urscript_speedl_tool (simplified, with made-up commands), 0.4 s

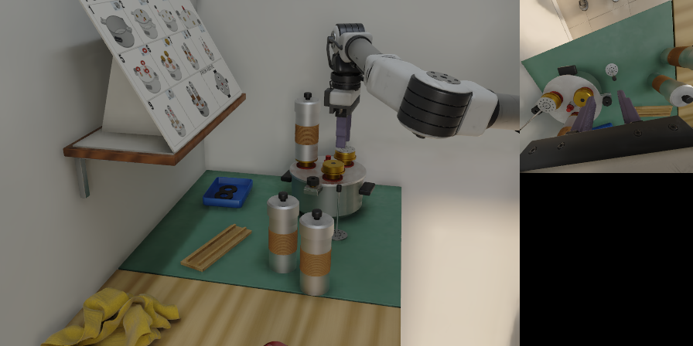R 186 395 1154, 0 100 0, -34 0 -94, 40. Base. Camera 633, 0 38 92, 100 1 0

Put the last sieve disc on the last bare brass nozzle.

speedl(in_tool([0.006, 0.045, 0.128, 0.00, -0.01, -0.19]), a=5)
rq_move(163)
set_base([0.000, 0.000, 0.000])
